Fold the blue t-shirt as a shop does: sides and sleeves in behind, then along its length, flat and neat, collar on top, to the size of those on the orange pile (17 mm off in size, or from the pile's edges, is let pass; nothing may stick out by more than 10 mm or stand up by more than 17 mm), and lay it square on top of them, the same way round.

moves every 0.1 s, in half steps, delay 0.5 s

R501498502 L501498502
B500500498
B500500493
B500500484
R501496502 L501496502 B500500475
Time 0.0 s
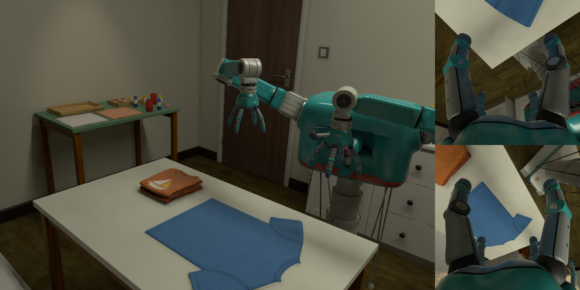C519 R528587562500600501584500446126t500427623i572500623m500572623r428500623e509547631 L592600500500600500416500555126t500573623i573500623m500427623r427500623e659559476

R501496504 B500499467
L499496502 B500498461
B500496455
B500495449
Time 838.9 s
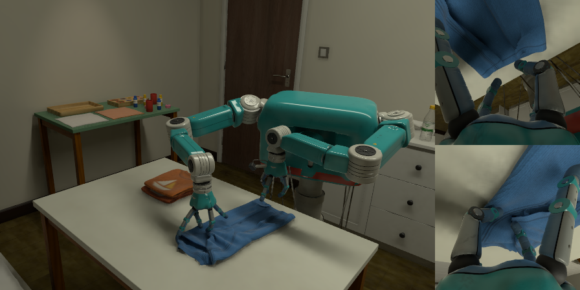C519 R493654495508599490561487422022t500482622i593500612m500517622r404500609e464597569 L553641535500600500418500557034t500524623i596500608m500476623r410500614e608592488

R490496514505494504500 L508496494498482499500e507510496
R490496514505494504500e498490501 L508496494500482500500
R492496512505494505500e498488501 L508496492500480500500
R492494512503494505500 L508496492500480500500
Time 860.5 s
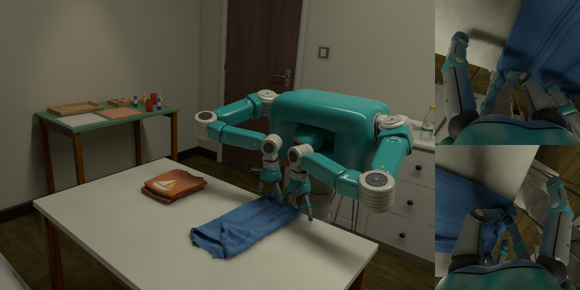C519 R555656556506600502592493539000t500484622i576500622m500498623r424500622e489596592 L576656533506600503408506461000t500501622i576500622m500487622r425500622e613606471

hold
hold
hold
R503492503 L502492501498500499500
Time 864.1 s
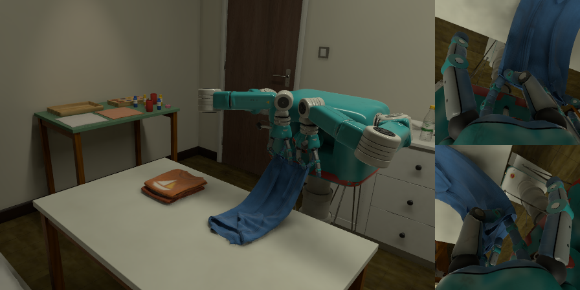C519 R561615561500600500592499540000t500484622i576500622m500498623r424500622e492569586 L579615536501600499408500461000t500501622i576500622m500487622r425500622e607572470

hold
hold
hold
hold
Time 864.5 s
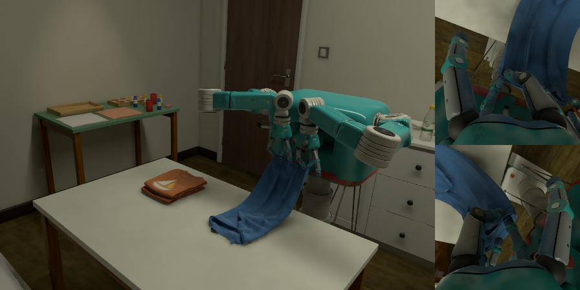C519 R561615561500600501592499540000t500484622i576500622m500498623r424500622e492569586 L579615536501600499408500461000t500501622i576500622m500487622r425500622e607572470

hold
hold
hold
hold
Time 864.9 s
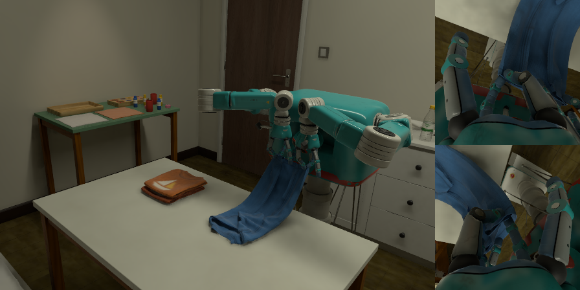C519 R561615561500600501592499540000t500484622i576500622m500498623r424500622e492569586 L579615536501600499408500461000t500501622i576500622m500487622r425500622e607572470

hold
hold
hold
hold
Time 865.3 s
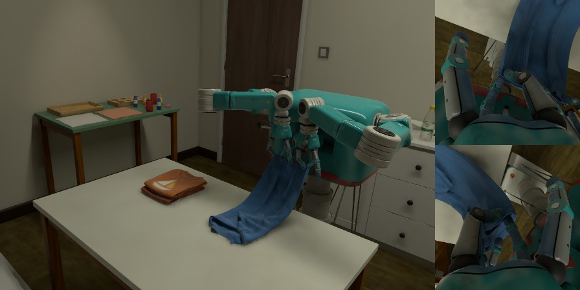C519 R561615561500600501592499540000t500484622i576500622m500498623r424500622e492569586 L579615536501600499408500461000t500501622i576500622m500487622r425500622e607572470

hold
hold
hold
hold
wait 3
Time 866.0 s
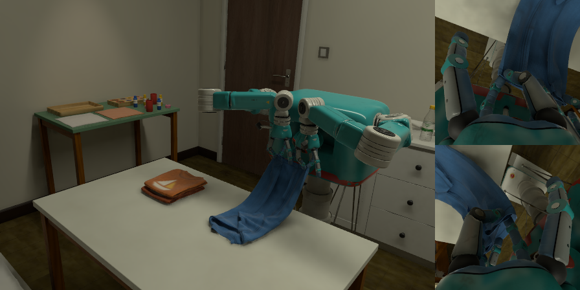C519 R561615561500600501592499540000t500484622i576500622m500498623r424500622e492569586 L579615536501600499408500461000t500501622i576500622m500487622r425500622e607572470

hold
hold
hold
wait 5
Rm500474479
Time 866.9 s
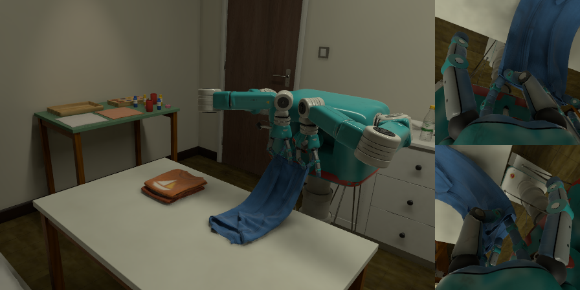C519 R561615561500600501592499540000t500484622i576500622m500498623r424500622e492569586 L579615536501600499408500461000t500501622i576500622m500487622r425500622e607572470

hold
hold
hold
hold
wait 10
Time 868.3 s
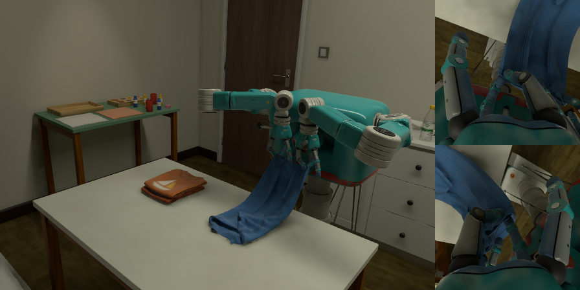C519 R561615561500600501592499540000t500484622i576500622m500498623r424500622e492569586 L579615536501600499408500461000t500501622i576500622m500487622r425500622e607572470

hold
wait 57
R497496497 L497496497
R493494494499502502500 L491496493
R488492490 L487494488
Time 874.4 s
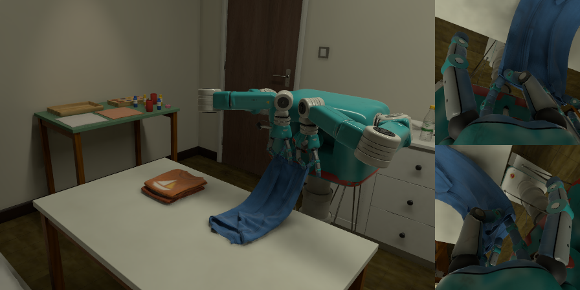C519 R561615561500600501592499540000t500485622i576500622m500498624r424500622e492569586 L579615536501600499408500461000t500501622i576500622m500487622r425500622e607572470

R483492487 L483492485
R478492481 L479490480
R475490478 L473492476501502502500
R473490476498502499500 L470492473
R472492475 L471492471500502500500e510488494
R468494474 L469494471e511474499
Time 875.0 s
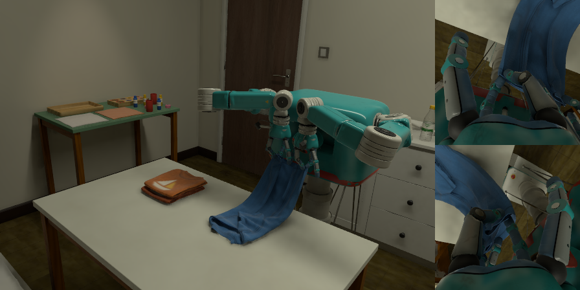C519 R559614560500600500592500539000t500485622i576500622m500498624r424500622e492569586 L577615534501600499408500461000t500501622i576500622m500487622r425500622e608572470

R468496472499502502500 L466494472e507480498
R468496472 L467496470
R466498472501500498500 L469500471500500500500
R467500470 L467500470501500498500
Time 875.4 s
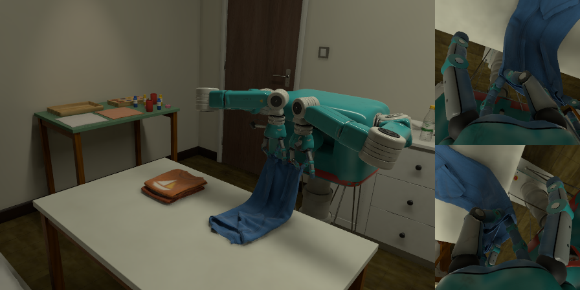C519 R554613555500600500592500538000t500485622i576500622m500498624r424500622e490569589 L571614529500600500408500462000t500501622i576500622m500487622r425500622e610573468

R467500470501500498500 L467500470501500496500
R467502470501500498500 L467502470
R465502469501500498500 L467504470501500498500
R464504471501500496500 L467506470501500496500
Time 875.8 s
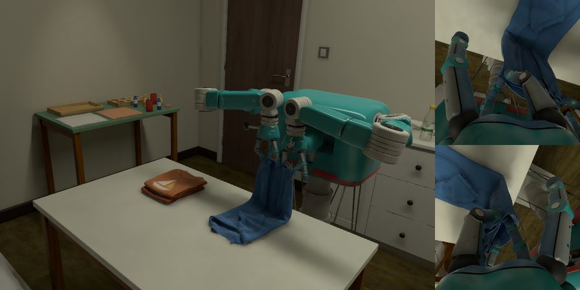C519 R547612550500600500593500537000t500485622i576500622m500498624r424500622e488570592 L564613523500600500407500462000t500501622i576500622m500487622r425500622e611569468

R466504472 L469506471
R466506472501500498500 L468506472501500498500
R469508471501500498500 L468508472501500496500
R468510472501500496500 L468510472501500496500
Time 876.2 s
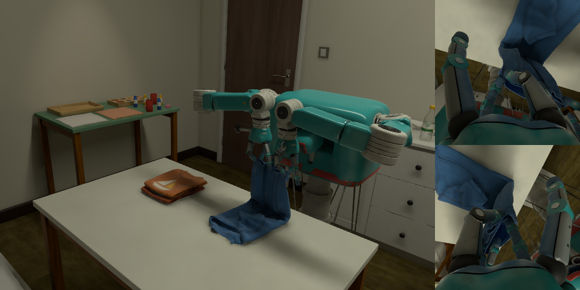C519 R539613542502600501593497537000t500485622i576500622m500498624r424500622e487572593 L556614515503600501407503462000t500501622i576500622m500487622r425500622e610570468

R468512472501500496500 L471512471501500496500
R470514473501500496500 L472516474
R472516475 L472518475501500498500
R473518478501500498500 L475518478503500497500
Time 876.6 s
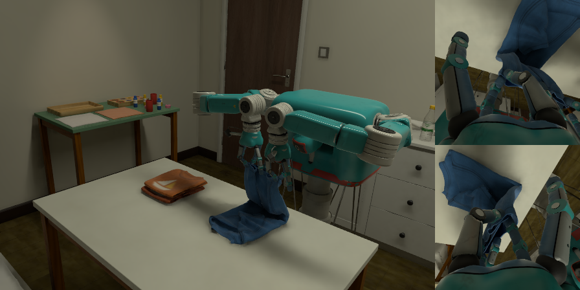C519 R531614535505600502593494537000t500485622i576500622m500499624r424500622e487574593 L548616508505600502408506462000t500501622i576500622m500487622r425500622e607571470

R475520478501500496500 L477520479501500496500
R479522480 L479524480501500496500
R478524481501500498500 L479526480501500496500
R480526484501500496500 L480526482
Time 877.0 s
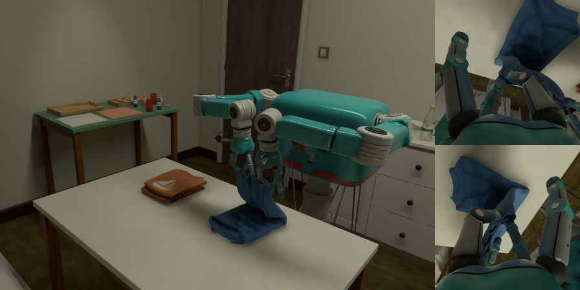C519 R524618529509600504592490537000t500485622i576500622m500499624r424500622e488576592 L541619502508600503408509462000t500501622i576500622m500487622r425500622e604573472

R481526484501500496500 L481526484501500498500
R483524485501500496500 L483526485501500496500
R483524487 L485526487501500496500
R485526487501500498500 L485524487501500498500
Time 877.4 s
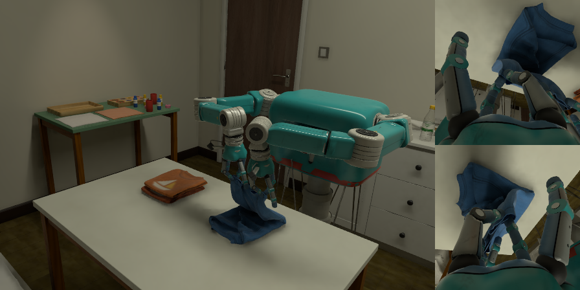C519 R518623524511599505592488537000t500485622i576500622m500499624r424500622e489579590 L536624497512599505408513463000t500501622i576500622m500487622r425500622e600576476

R485524487501502496500 L487524488501500498500
R486520490 L489522489501500496500
R490520493501500498500 L490520491
R491518493 L491518493501500498500
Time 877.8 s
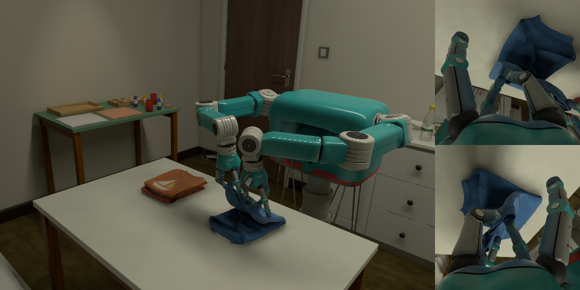C519 R514629520515599506592484537000t500485622i576500622m500499624r424500622e490583588 L531631493515599506409516463000t500501622i576500622m500487622r425500622e596579480

R493514494501500498500 L495516495501500498500
R497510497 L497510497
R499506498 L498506499
hold
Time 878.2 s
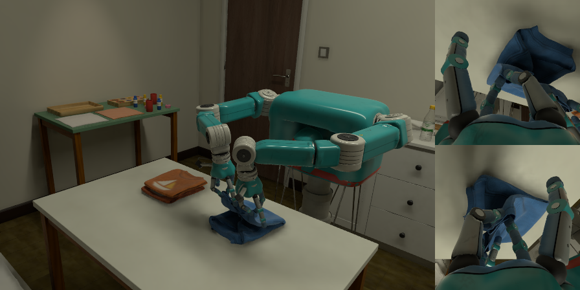C519 R510635517517598507591481536000t500485622i576500622m500499624r424500622e492586586 L528637490517598507409519463000t500501622i576500622m500487622r425500622e592582484

L500498500501500498500
hold
R499496502
hold
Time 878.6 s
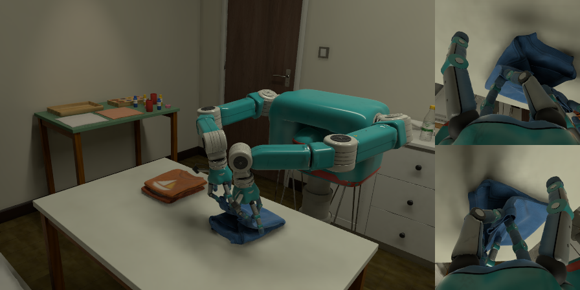C519 R509639516519598508591480536000t500485622i576500622m500499624r424500622e493588585 L526641489519598508409520463000t500501622i576500622m500487622r425500622e589584488

hold
hold
hold
R500500500 L502500501
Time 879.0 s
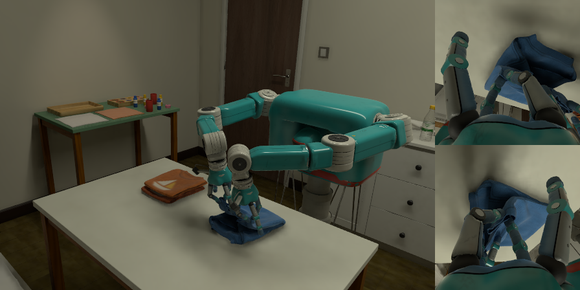C519 R509639515519598507591480536000t500485622i576500622m500499624r424500622e493588584 L526641488519598508409521463000t500501622i576500622m500487622r425500622e588584489

R500502500 L500502500499500502500
R499506498 L497504497
R497508497499498502500 L497506495499500502500
R497510497 L495510496497500503500
R497512497499500504500 L495512496497500503500
R495514496 L495514496499500504500
R495514496497500503500 L495514495499500504500
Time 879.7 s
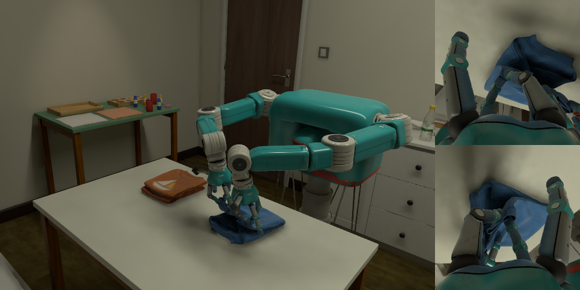C519 R508640515519598507591480536000t500485622i576500622m500499624r424500622e493589584 L526642488519598508409520463000t500501622i576500622m500487622r425500622e588585489

R497516495497498503500 L495514495499500504500
R497516497499498504500 L494516498499500504500
R496516499499500504500 L496516499497500503500
R496514499 L497514497497500503500
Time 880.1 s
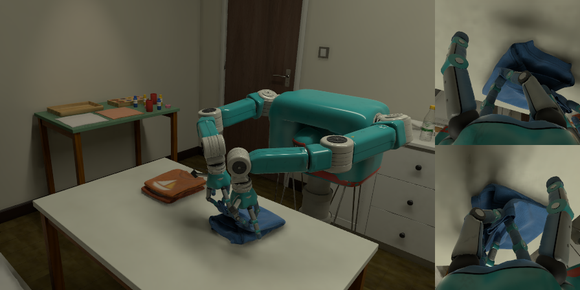C519 R507643514517598507591481537000t500485622i576500622m500499624r424500622e494590584 L525645487517598507409518463000t500501622i576500622m500487622r425500622e588586490

R498512499499500502500 L499510498
R498508499499500504500 L498508499499500502500
R500506500 L498506499
R500504500 L500504500499500502500
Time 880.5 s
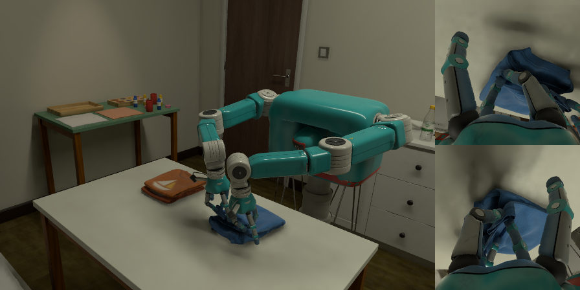C519 R506647513515599506591484538000t500485622i576500622m500499624r424500622e495591583 L523649486514599506408516463000t500501622i576500622m500487622r425500622e587588491

hold
R502498501 L502498501
hold
hold
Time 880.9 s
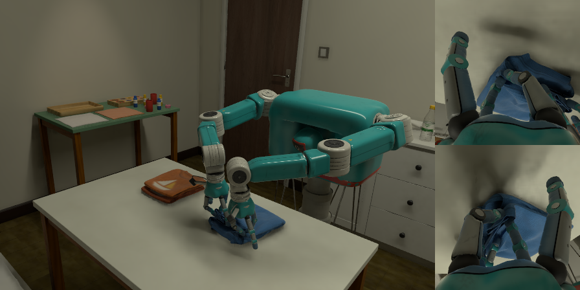C519 R505650513513599505592486538000t500485622i576500622m500499624r424500622e495593583 L522652485513599505408514463000t500501622i576500622m500487622r425500622e587589492

hold
hold
R498498501t500514492i502500499m500477482r498500499 L500496500t500486489i502500499m500522486r498500499
R496498501499500502500t500506497i510500495m500495493r490500495 L498498499t500499496i510500495m500510494r490500495
R494498498t500497501i512500493m500518501r488500493 L496498501t500515500i512500493m500496500r488500494
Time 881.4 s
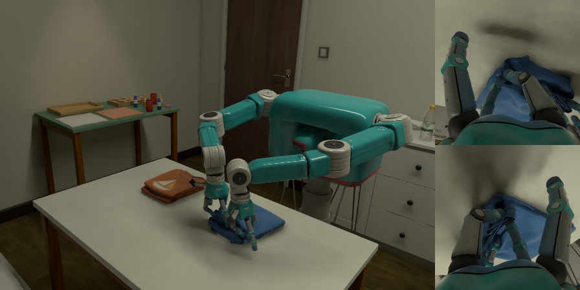C519 R505651512512599505592486538000t500485622i576500622m500499624r424500622e495593583 L522653485512599505408513463000t500501622i576500622m500487622r425500622e587590492

R493498496498500501500t500493502i514500491m500523500r486500491 L494498498t500517501i514500491m500491502r486500491
R491500495497500503500t500491503i511500492m500524500r489500492e501494498 L493498496497500503500t500521502i511500492m500487503r490500493
R489500495498500506500i510500493m500515500r490500493 L493498496t500511501i510500493m500491502
R490498493t500498500m500506500 L493498494499500504500m500496501r495500496
R488500492499500504500 L491498493498500506500
R486498492496500505500m500499500 L491498493496500505500t500499500r497500497
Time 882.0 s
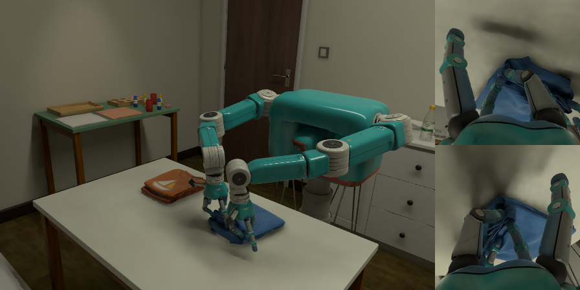C519 R504652512512599505592487538002t500486621i583500618m500502623r417500618e496593583 L521653485512599505408513463002t500504621i583500618m500489620r417500619e586590493

R488498492496500507500t500501500i502500498r498500498 L493498494496500505500r497500497
R488498492498500508500i502500498r498500498 L493498494498500508500m500501500r497500497
R488498490498500506500 L494498492498500508500r498500498
R488496490496500505500 L493496494496500505500
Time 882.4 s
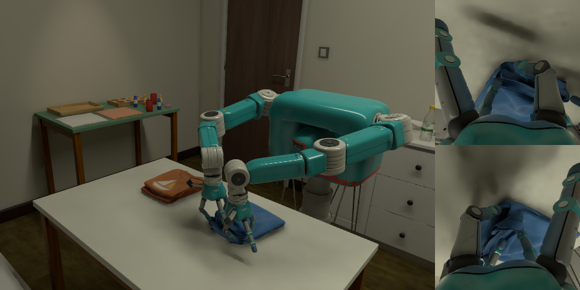C519 R502652511509599504592490538031t500477624i596500609m500523623r404500609e496592581 L519653484510599504408510462031t500522623i595500610m500478623r408500612e585590495

R488496492496500505500 L495496496497500503500
R489494495498500506500 L497494497499500504500r498500498
R495492496499500504500 L497492497499500504500r496500496
R496486499499502502500 L499488498499496504500
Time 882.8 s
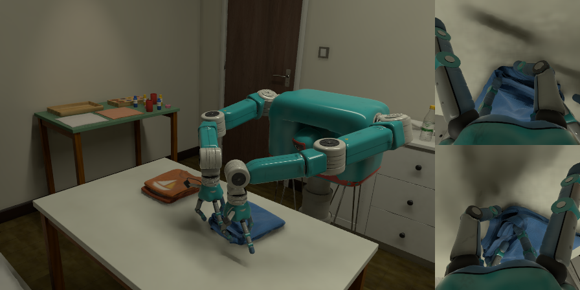C519 R498653509505600502592495538030t500478623i595500610m500522623r405500610e497592580 L517654482505600502408505462030t500522623i596500609m500478623r407500612e585590495

R495480503499506502500 L500482500499492502500
R496478505499508502500 L505478497500492500500
R498480506498506499500 L507480498500492500500
R496482505498506499500 L506482500500490500500
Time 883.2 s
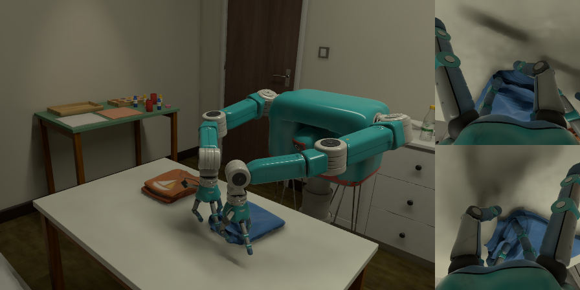C519 R495652507501600500593499538030t500479623i595500610m500522623r405500610e498591579 L516653481502600500407502462030t500521623i596500609m500478623r408500613e586590494

R496484505500506500500 L507482498500488500500
R498484508500508500500 L509482498500484500500
R497484510500512500500 L511482497500478500500
R497484512500514500500 L516482496500476500500
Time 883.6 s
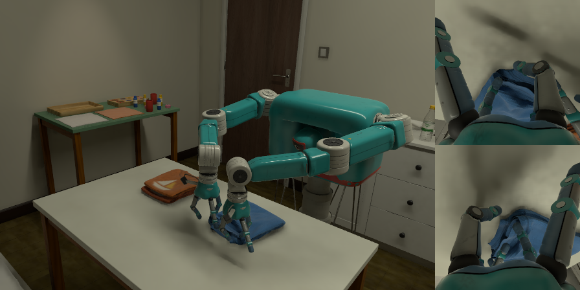C519 R494649507499600500594501534029t500479623i595500610m500522623r405500610e497590580 L516650480500600500409500458030t500521623i596500609m500479623r408500612e587588492

R498484514500514500500 L519482497500474500500
R500484516500514500500 L524484496500474500500
R500486516501514498500 L524484496500474500500
R500488516501514498500 L524484496500474500500
